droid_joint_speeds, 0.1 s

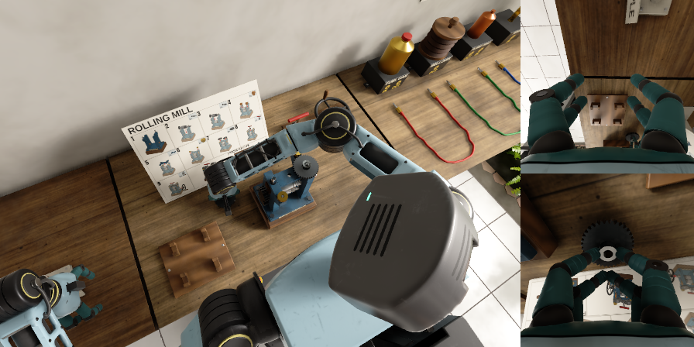R joints 92 -13 -112 75 85 -71 11, 427 131 59, 21 -4 -98, 18 98 0, 16, tips 18 -15 130, 19 18 131, -19 5 128, -19 -6 128. L joints -48 60 71 116 -101 116 -3, 268 534 201, 0 0 -100, 100 1 0, 61, tips 19 39 131, 19 -39 131, -19 -39 131, -19 39 131. Torso joints 712. Base. Camera 104 183 915, 35 -21 -91, -44 -90 4

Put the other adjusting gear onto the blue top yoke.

[0.48, 0.51, 0.41, 0.77, 0.21, -0.28, -0.28, 0.99, 0.000, 0.000, 0.000, 0.000, 0.000, 0.000, 0.000, 0.000, 0.000, 0.000, 0.000, 0.000, 0.00, 0.00, 0.00, -0.01, 0.00, 0.00, 0.00, 0.45, 0.000, 0.000, 0.000, 0.000, 0.000, 0.000, 0.000, 0.000, 0.000, 0.000, 0.000, 0.000, -0.001, 0.000, 0.000, 0.00]
